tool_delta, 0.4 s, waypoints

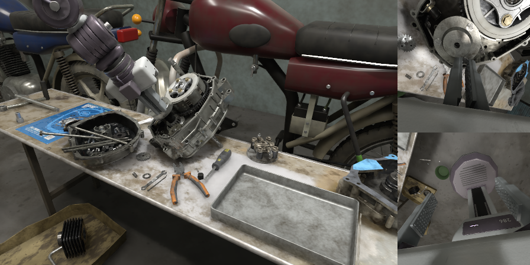R 9 -87 34, 0 100 0, 29 0 -96, 104. L -89 259 597, 54 80 27, 84 -51 -17, 8. Camera 406, 0 47 88, 100 0 0

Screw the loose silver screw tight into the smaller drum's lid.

R500500500500500500500 L501504499500500449515
